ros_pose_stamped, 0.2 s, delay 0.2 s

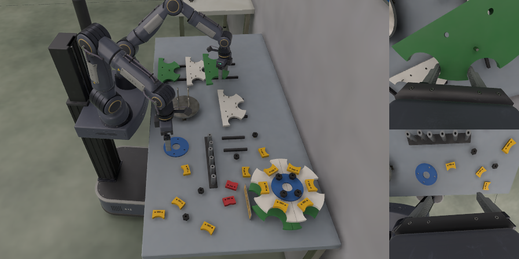R 363 -377 1094, 0 0 -100, 19 -98 0, 110. L 583 249 948, 0 0 -100, 38 93 0, 66. Base. Camera 550 -1182 2036, -6 67 -74, 100 8 -1
right_pose: {position: {x: 0.3627, y: -0.3773, z: 1.0938}, orientation: {x: -0.996, y: -0.095, z: 0.001, w: 0.002}}
right_gripper: {position: 0.1100}
left_pose: {position: {x: 0.5827, y: 0.2487, z: 0.9475}, orientation: {x: 0.194, y: 0.981, z: 0.001, w: 0.002}}
left_gripper: {position: 0.0663}
base: {forward: 0.0000, left: 0.0000, turn_left: 0.000}

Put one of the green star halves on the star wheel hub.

right_pose: {position: {x: 0.3627, y: -0.3775, z: 1.0938}, orientation: {x: -0.996, y: -0.095, z: 0.001, w: 0.002}}
left_pose: {position: {x: 0.5447, y: 0.1551, z: 0.9772}, orientation: {x: 0.194, y: 0.981, z: 0.001, w: 0.000}}
left_gripper: {position: 0.0550}
base: {forward: 0.0000, left: 0.0001, turn_left: 0.000}
